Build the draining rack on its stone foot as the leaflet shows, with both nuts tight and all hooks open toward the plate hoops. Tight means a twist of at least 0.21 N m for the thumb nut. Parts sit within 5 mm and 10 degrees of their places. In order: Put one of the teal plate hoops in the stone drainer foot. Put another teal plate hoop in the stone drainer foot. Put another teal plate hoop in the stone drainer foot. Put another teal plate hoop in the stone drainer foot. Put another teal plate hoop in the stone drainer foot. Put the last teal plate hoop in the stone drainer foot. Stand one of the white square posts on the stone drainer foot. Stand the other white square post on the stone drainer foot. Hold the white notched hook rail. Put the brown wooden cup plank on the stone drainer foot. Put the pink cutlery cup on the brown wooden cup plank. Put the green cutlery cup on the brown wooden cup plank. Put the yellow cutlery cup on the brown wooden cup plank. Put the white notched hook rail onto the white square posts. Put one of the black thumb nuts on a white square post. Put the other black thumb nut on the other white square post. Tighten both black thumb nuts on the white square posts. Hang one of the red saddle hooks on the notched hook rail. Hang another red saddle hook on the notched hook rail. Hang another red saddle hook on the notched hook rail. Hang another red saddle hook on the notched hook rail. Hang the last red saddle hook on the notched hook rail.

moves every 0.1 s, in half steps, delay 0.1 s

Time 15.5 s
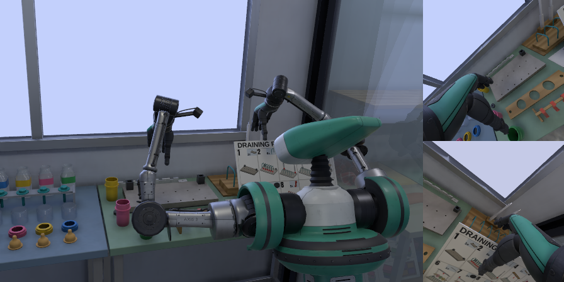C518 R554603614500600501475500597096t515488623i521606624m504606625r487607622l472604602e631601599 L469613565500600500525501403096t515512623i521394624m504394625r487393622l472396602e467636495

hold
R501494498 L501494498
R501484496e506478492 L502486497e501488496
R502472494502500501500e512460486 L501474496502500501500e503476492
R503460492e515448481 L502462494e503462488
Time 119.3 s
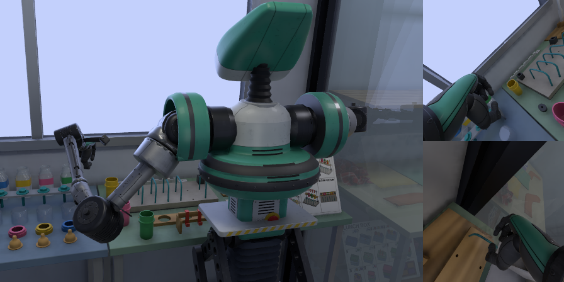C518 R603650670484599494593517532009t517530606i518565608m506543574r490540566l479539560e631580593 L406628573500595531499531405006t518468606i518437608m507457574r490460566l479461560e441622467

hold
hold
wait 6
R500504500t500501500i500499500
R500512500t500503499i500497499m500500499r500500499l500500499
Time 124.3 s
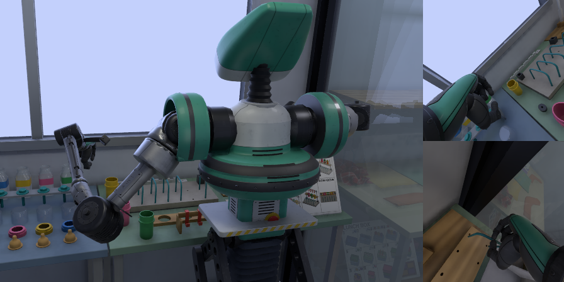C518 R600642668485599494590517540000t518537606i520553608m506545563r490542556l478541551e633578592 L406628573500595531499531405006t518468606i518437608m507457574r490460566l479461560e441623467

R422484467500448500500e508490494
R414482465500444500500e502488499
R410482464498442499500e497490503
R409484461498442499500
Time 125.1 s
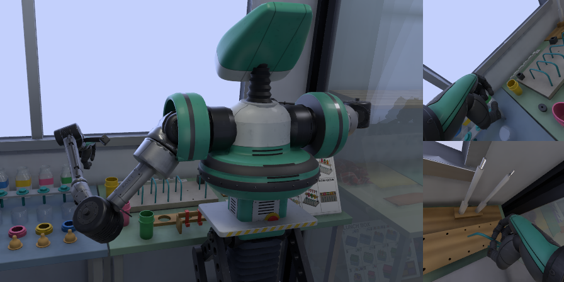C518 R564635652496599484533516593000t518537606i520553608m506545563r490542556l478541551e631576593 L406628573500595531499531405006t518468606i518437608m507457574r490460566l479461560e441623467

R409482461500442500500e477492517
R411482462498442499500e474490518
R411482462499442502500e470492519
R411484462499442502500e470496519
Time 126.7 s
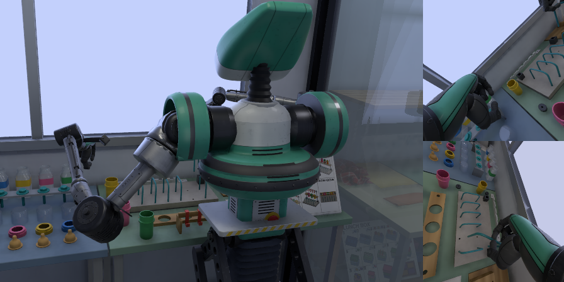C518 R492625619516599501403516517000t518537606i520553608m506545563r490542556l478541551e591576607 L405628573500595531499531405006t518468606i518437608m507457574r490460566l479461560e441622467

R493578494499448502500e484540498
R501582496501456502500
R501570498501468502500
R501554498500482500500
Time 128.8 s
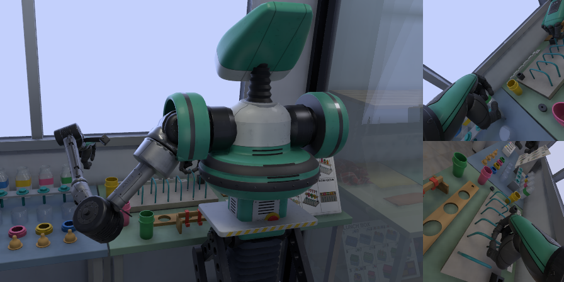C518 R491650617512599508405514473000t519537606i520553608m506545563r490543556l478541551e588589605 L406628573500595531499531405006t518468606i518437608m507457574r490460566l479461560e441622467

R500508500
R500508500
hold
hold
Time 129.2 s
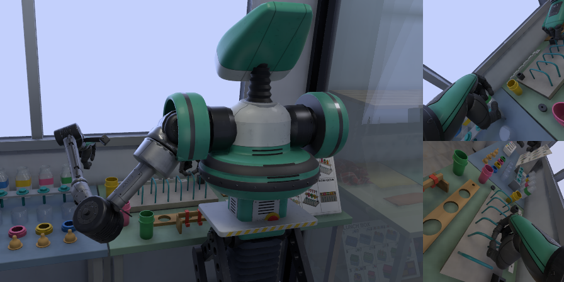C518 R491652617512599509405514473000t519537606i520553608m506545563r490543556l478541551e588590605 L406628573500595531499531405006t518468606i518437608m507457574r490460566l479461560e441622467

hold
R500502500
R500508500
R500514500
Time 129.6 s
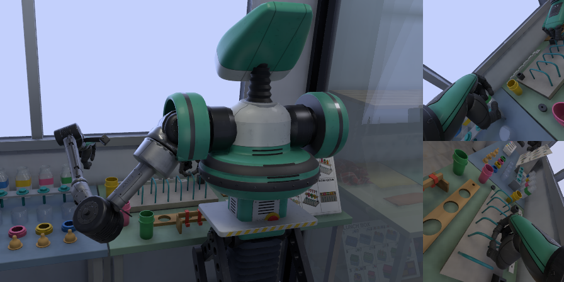C518 R491653617512599509405514473000t519537606i520553608m506545563r490543556l478541551e588590605 L406628573500595531499531405006t518468606i518437608m507457574r490460566l479461560e441622467

R500516500
R501514498
R501510498t501504498i500496498
R500506500t500501499i500499499
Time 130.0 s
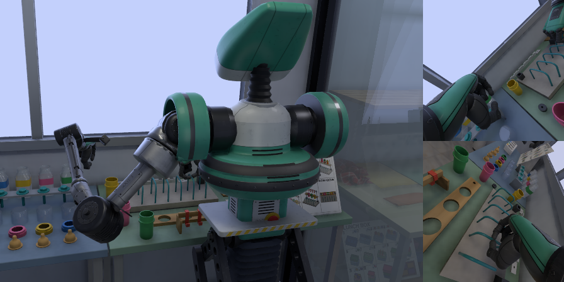C518 R491656617512599508405514473000t519537606i520553608m506545563r490543556l478541551e587592605 L406628573500595531499531405006t518468606i518437608m507457574r490460566l479461560e441622467

Rt500499500i500501500
Rt500499500i500501500
Rt500498500i500502500
Rt500497501i500502500
Rt500494502i500507500m500499502r500499501l500499501
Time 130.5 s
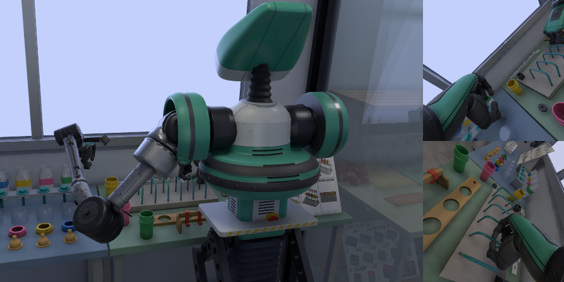C518 R491657617512599509405514473001t518534606i519555608m506545563r490543556l478541551e587592605 L406628573500595531499531405006t518468606i518437608m507457574r490460566l479461560e441622467

Rt500496501i499507500m500499505r500499502l501498503
Rt500499500m500498507r500499505l501498505
Ri499502500m500499507r500499504l500499503
Rt499501499i499501500m500500505r500499506l500500502
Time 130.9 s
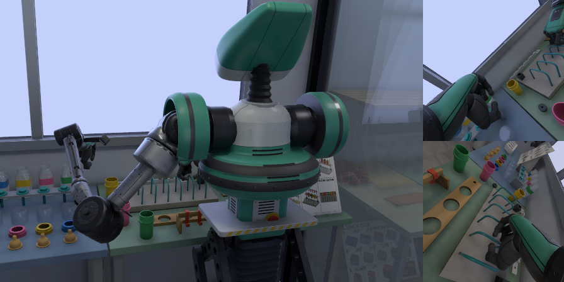C518 R491657617512599509405514473007t518530607i519562608m506543569r490541559l479539555e587592605 L406628573500595531499531405006t518468606i518437608m507457574r490460566l479461560e441622467

Rm500501504r500499505l500500502
Rr500499504
Rm500500501r500500502l500500502
hold
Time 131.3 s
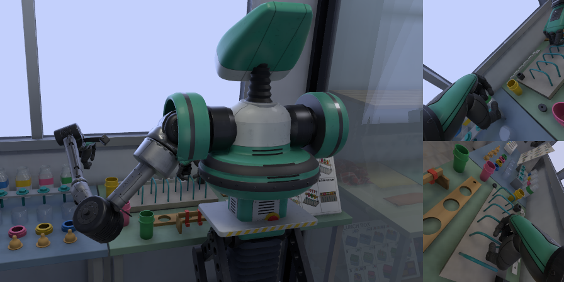C518 R491657617512599509405514473007t517531606i518563608m506544574r490540565l478539558e587592605 L406628573500595531499531405006t518468606i518437608m507457574r490460566l479461560e441622467

R500498500l501500502
R501492498
R499484498
R498470499e498480506
R498454499
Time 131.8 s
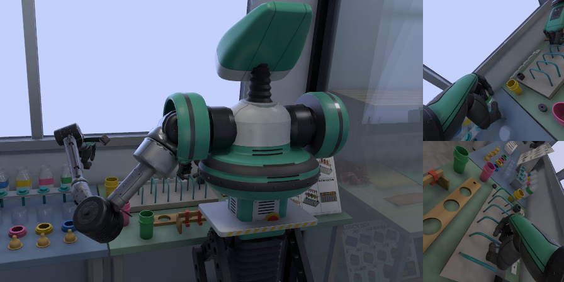C518 R491654617512599509405514473007t517531606i518563608m506543574r490540566l479539559e587590605 L406628573500595531499531405006t518468606i518437608m507457574r490460566l479461560e441622467

R498438499
R498426499
R498418499
R500414500
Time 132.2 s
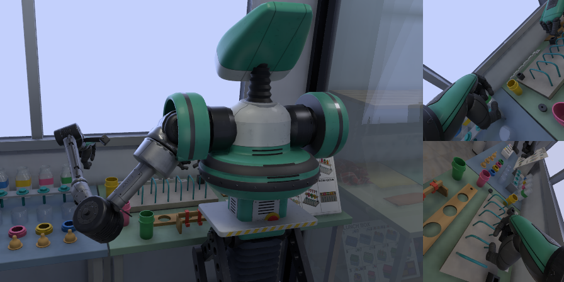C518 R490641617512599509405514473007t517531606i518563608m506543574r490540566l479539559e588584606 L406628573500595531499531405006t518468606i518437608m507457574r490460566l479461560e441622467

R499412502e498456506
R499414502
R500422500
R500432500
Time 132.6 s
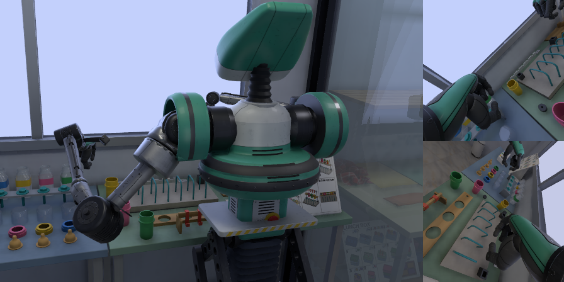C518 R490624617512599509405514473007t517531606i518563608m506543574r490540566l479539559e588577607 L406628573500595531499531405006t518468606i518437608m507457574r490460566l479461560e441622467

R500450500
R499468502
R500486500
hold
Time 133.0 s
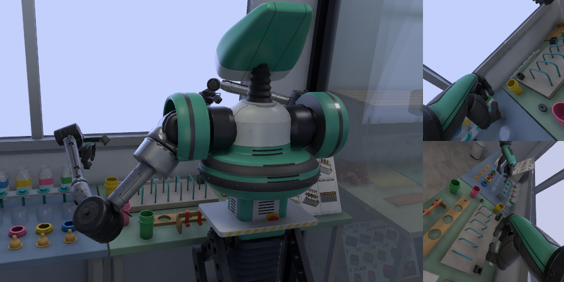C518 R490613617512599509405514473007t517531606i518563608m506543574r490540566l479539559e588573607 L406628573500595531499531405006t518468606i518437608m507457574r490460566l479461560e441622467

hold
hold
B500504500
B500513500
B500526500
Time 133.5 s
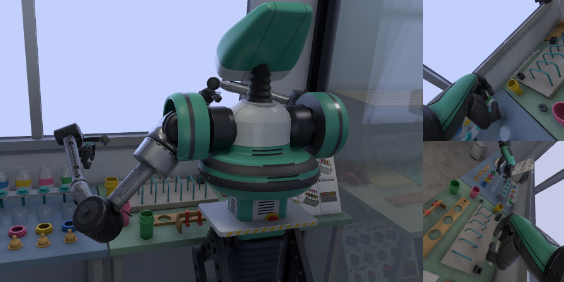C518 R489613617512599508405514473007t517531606i518563608m506543574r490540566l479539559e585573607 L404628573500595531499531405006t518468606i518437608m507457574r490460566l479461560e438622466

B500536500
B500540500
B500539500
B500532500
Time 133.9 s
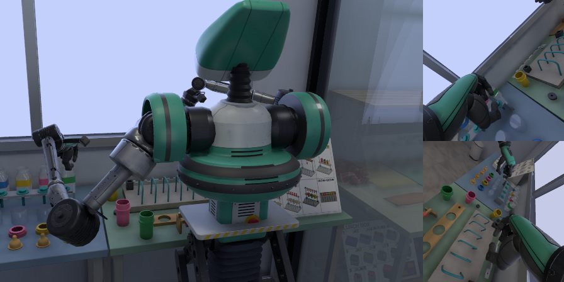C518 R472613610513599509405514472007t517531606i518563608m506543574r490540566l479539559e570573601 L387629567500595531499531405006t518468606i518437608m507457574r490460566l479461560e423622461

B500520500
hold
hold
hold
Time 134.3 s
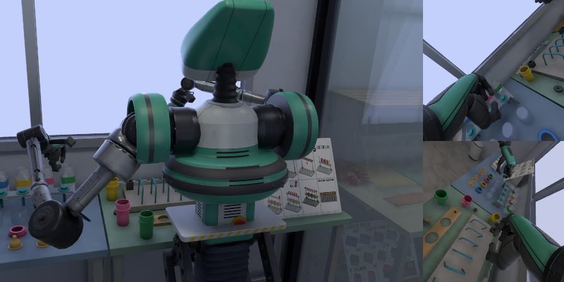C518 R468613609512599509405514473007t517531606i518563608m506543574r490540566l479539559e565573600 L384628566500595531499531405006t518468606i518437608m507457574r490460566l479461560e419622460

hold
hold
hold
hold
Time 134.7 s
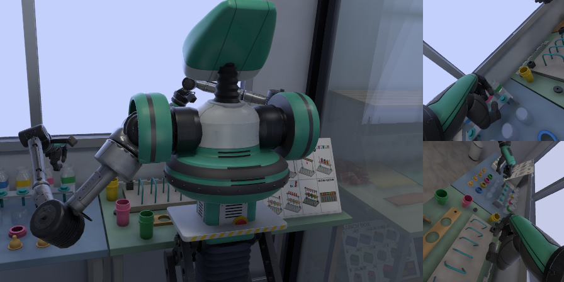C518 R468613609512599509405514473007t517531606i518563608m506543574r490540566l479539559e565573600 L383628565500595531499531405006t518468606i518437608m507457574r490460566l479461560e419622459

hold
hold
hold
hold
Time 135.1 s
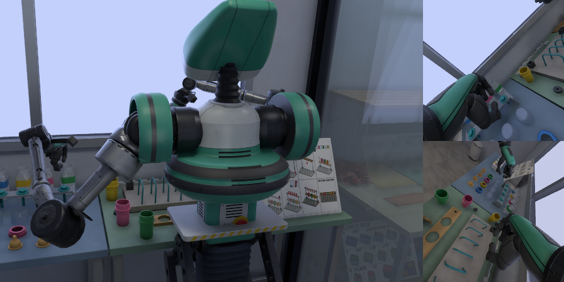C518 R468613609512599509405514473007t517531606i518563608m506543574r490540566l479539559e565573600 L384628566500595531499531405006t518468606i518437608m507457574r490460566l479461560e419622460

Rt500498503i500502503m500500503
Rt501489512i498514513m499501516
Rt501476518i502530517m498519539
Rt500465514i503536511m497550546
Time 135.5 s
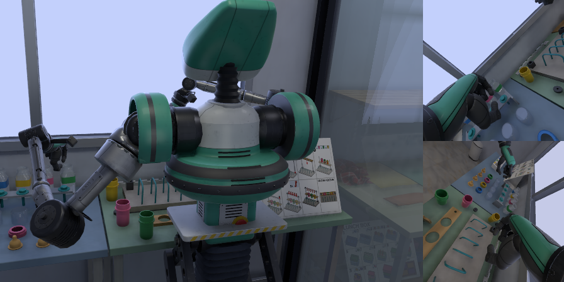C518 R468613609512599509405514473029t518519619i517580622m505546595r490540566l479539559e565573600 L384628566500595531499531405006t518468606i518437608m507457574r490460566l479461560e419622459

Rt499472505i505526502m500555532
Rt497483499i505512498m502538511
Rt497492498m503520500
Ri502501500
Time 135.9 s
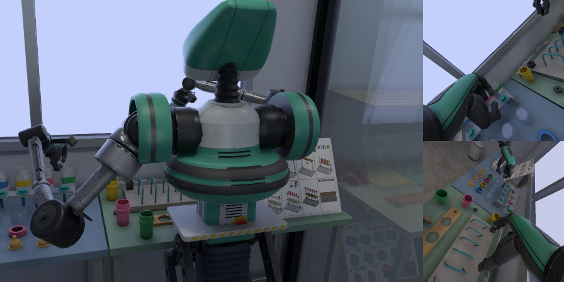C518 R468613609512599509405514473096t516490624i523606624m506602626r490540566l479539559e565573600 L384628566500595531499531405006t518468606i518437608m507457574r490460566l479461560e419622459

hold
R507498504500502500500t500509501i500494501m500494499
R517496513499508502500t500515501i500489501m500488499
R535494530500518506500t500514501i500486501m500488500
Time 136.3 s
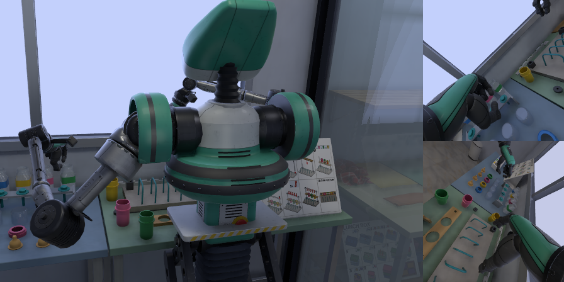C518 R470613610512599508404514475087t515497624i523599625m507599625r490540566l479539559e567573600 L383628566500595531499531405006t518468606i518437608m507457574r490460566l479461560e419622459

R557492549500530508500t500512500i500488500m500488500
R576490564501538511500t500512500i500489500m500487500
R586488573500544515500t500513500i500489500m500488500e592500481
R591486576500546515500t500512500i500489500m500488500e592498475
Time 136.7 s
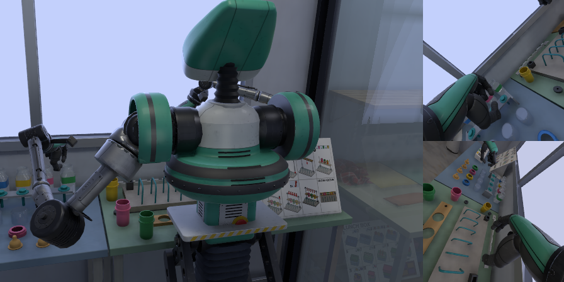C518 R484611623505600506400505501055t515513625i523583626m507583625r490540566l479539559e584574598 L384628566500595531499531405006t518468606i518437608m507457574r490460566l479461560e419622460

R593486577501548513500t500510500i500488500m500488500e584498471
R593488577501548513500t500499500i500499500m500499500e575502468
R593486579501548513500t500504499i500497499m500497499r500500499l500500499e567500468
R593486579503546513500t500502500i500496500m500496500r500500501l500500501e558498468
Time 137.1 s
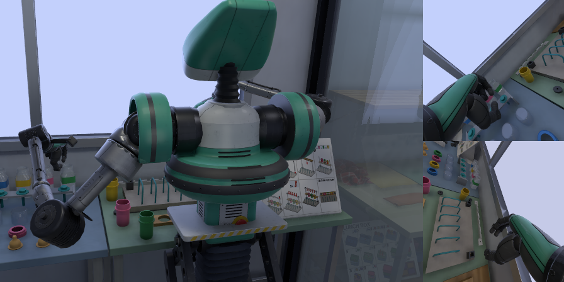C518 R503608640497600506407495536041t515519624i523576625m507576625r490540566l479539559e600574592 L384628566500595531499531405006t518468606i518437608m507457574r490460566l479461560e419622459

R591488576505546512500t500502500i500497500m500498500r499500500l500500501e552498468
R591484576510548511500t500506499i500496500m500497500r500500498l500500499
R592486574510548509500t500501500i500499500m499500500r500499500l501500500
R592486574510548509500t500504500i500498500m500498500r500500499l500500499
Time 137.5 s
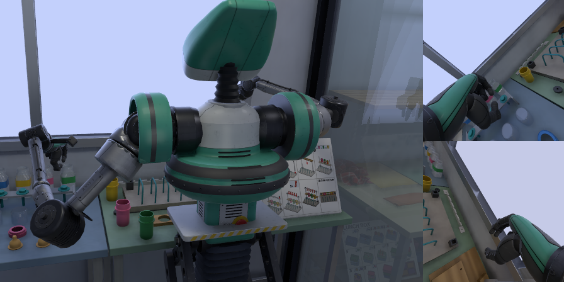C518 R522605657491599513425485565031t515525624i523570625m506571625r490540565l479539559e611573585 L384628566500595531499531405006t518468606i518437608m507457574r490460566l479461560e419622459

R591488576512548509500t500499500r500500501l500500501
R589490576512546509500t500499500
R586490573510546509500
R574494563511540507500e508496492
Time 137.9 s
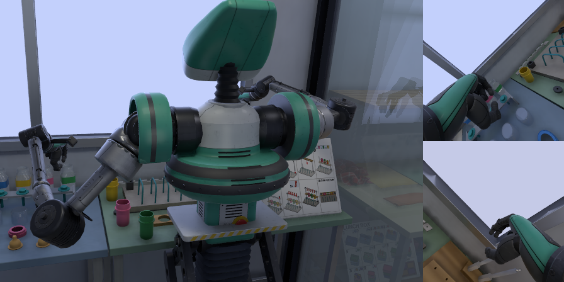C518 R541602674489597523453475585031t515524624i523570625m506570625r490540566l479539560e615574582 L384628566500595531499531405006t518468606i518437608m507457574r490460566l479461560e419622459

R557504549509532506500i500501500
R537510531505520503500
R519512515502510501500
R507508506
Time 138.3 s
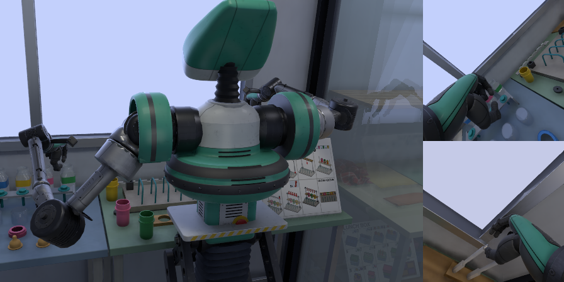C518 R550604682490595528469470590032t515524624i523571625m506570625r490540566l479539560e616574581 L384628566500595531499531405006t518468606i518437608m507457574r490460566l479461560e419622459

R500506500
hold
hold
hold
R498504499
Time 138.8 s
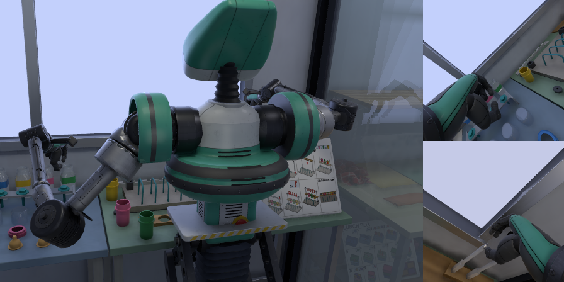C518 R550604682491595528469470590032t515524624i523571625m506570625r490540566l479539560e616574581 L384628566500595531499531405006t518468606i518437608m507457574r490460566l479461560e419622459

R499510498t500502500i500497500m500498500
R497520497502502501500t500503500i500498500m500499500
R499526498t501507499i500496499m500497499r500500498l500500498
R501530498t500501500i500499500m500500501r500500501l501500500
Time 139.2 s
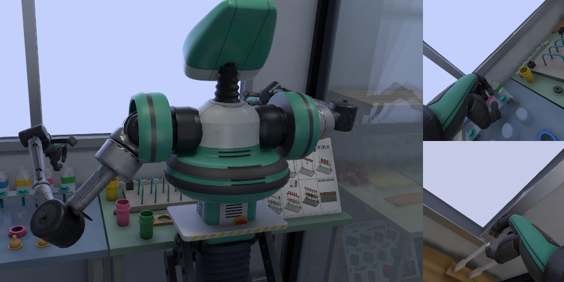C518 R549608682491595529470469590026t515527624i523568625m506569625r490540565l478539559e616575581 L384628566500595531499531405006t518468606i518437608m507457574r490460566l479461560e419622459

R501532498t500503500i500497500m500498500r500500499l500500499
R500528500t499497501i500501501m500500501r500500501l500500501
R500526500i500501500
R500518500
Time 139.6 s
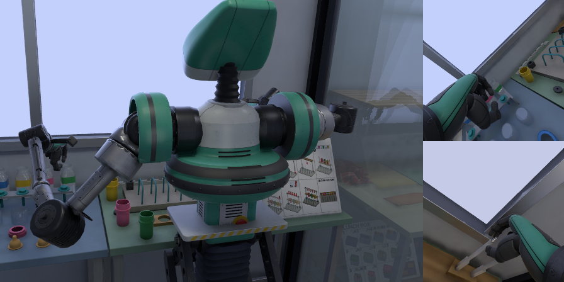C518 R550614682491595529470469590025t515527624i523567626m506568625r490540566l478539559e616577580 L384628566500595531499531405006t518468606i518437608m507457574r490460566l479461560e419622459

R500510500t500499500
hold
hold
Rt500504500i500498500m500496500
Rt500506500i500496500m500494500
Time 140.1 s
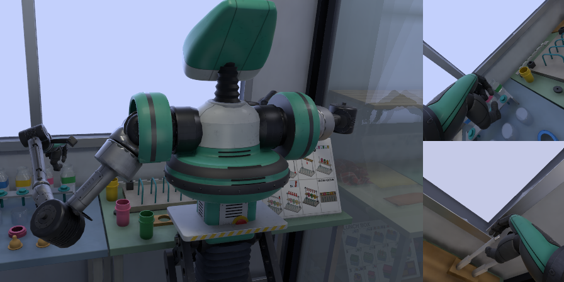C518 R550616682491595529470469590027t515526625i523568625m507568626r490540566l478539560e616577580 L384628566500595531499531405006t518468606i518437608m507457574r490460566l479461560e419622459

Ri500496500m500494500
Rt500505500i500495500m500494500
Rt500505500i500495500m500494500
Rt500505500i500495500m500494500
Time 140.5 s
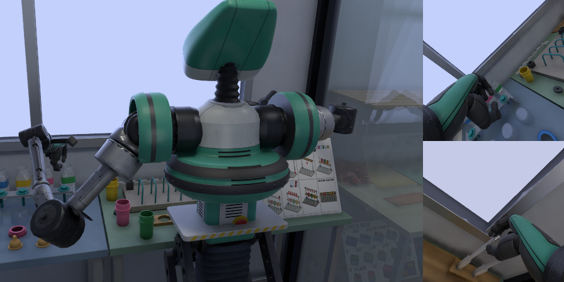C518 R550616682491595529470469590014t515533625i523562625m507560626r490540566l478539560e616577580 L384628566500595531499531405006t518468606i518437608m507457574r490460566l479461560e419622459

Rt500505500i500495500m500494499
Rt500500499i500495500m500499499
Ri500495500
Rt500500499i500495500
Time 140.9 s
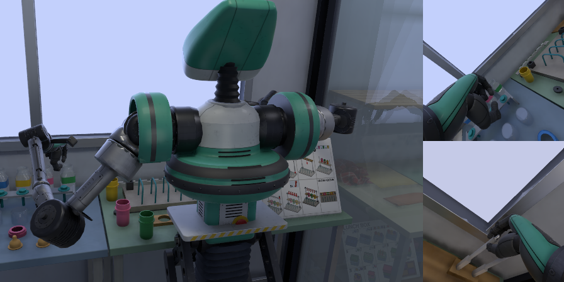C518 R549616682491595529470469590007t515534625i524556626m507557626r490540566l478539560e616577580 L384628566500595531499531405006t518468606i518437608m507457574r490460566l479461560e419622459

Rt500501500i500497500m500498500
Rt500507499i499499499m500496499r500500499l501500499
Rt501512497i499498498m499495498r500500497l501500497
Rt501512496i499497498m499494497
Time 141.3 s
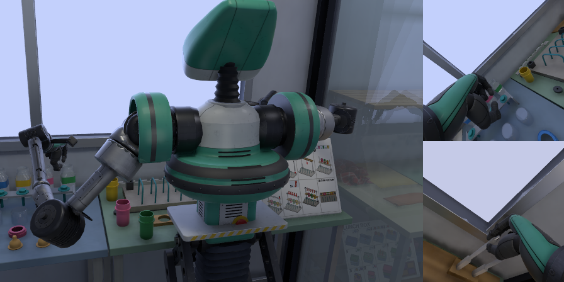C518 R550616682491595529470469590005t515535624i523554625m507557626r490540565l479539559e616577580 L384628566500595531499531405006t518468606i518437608m507457574r490460566l479461560e419622459

Rt501512496i499494498m499493497r500500497l501500497
Rt500508498i499495499m500494498r500500497
Rr500500497l500500498
Ri499497499r500500497l500500498
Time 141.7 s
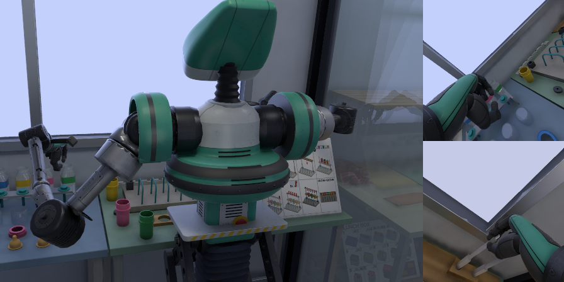C518 R550616682491595529470469590004t515536624i523553625m506556626r490540561l479539556e616577580 L384628566500595531499531405006t518468606i518437608m507457574r490460566l479461560e419622459

Rt500509497r500500497l500500498
hold
R500494500r500501498l500501498
R500486500
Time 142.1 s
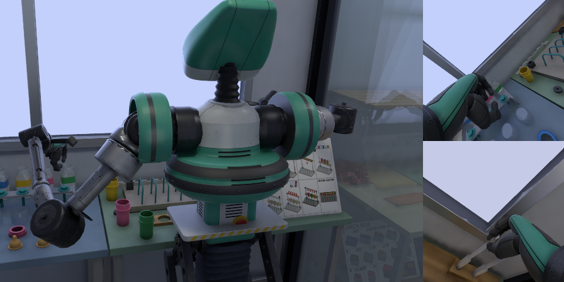C518 R550616682491595529470470590004t515536624i523553625m506556626r491540558l479539553e616577580 L384628566500595531499531405006t518468606i518437608m507457574r490460566l479461560e419622459

R500474500
R501466498m500494497r499501499l500501499
R501454498
R500450500t500511496i499496498r500501499l500501499
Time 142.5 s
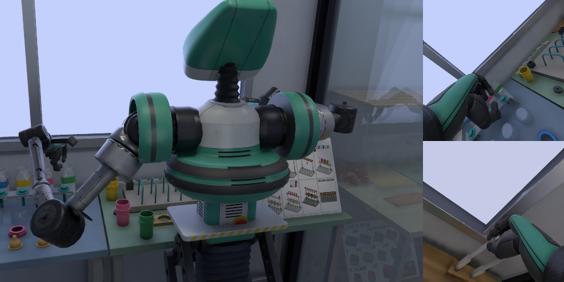C518 R550611682491595529470469590004t515536624i523553625m506556626r490541557l479540552e616576580 L384628566500595531499531405006t518468606i518437608m507457574r490460566l479461560e419622459

R498456499t500512496i499495498m499493496r500502499
R498470499t500513496
R500484500
hold
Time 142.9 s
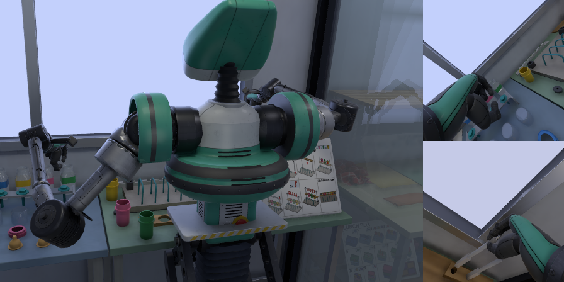C518 R549602681491595529470469590003t515536624i523553625m506556625r490543556l478541551e616574581 L384628566500595531499531405006t518468606i518437608m507457574r490460566l479461560e419622459

hold
hold
R487498494
R473496486e494490507
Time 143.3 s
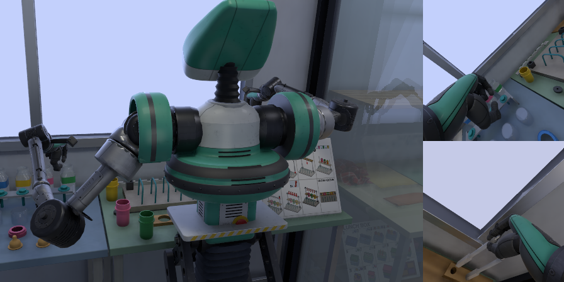C518 R550602681491595529470469590003t515536624i523553625m506556625r490543556l478541551e616574581 L384628566500595531499531405006t518468606i518437608m507457574r490460566l479461560e419622459

R449494474
R427492464498500499500
R408492457
R399492452
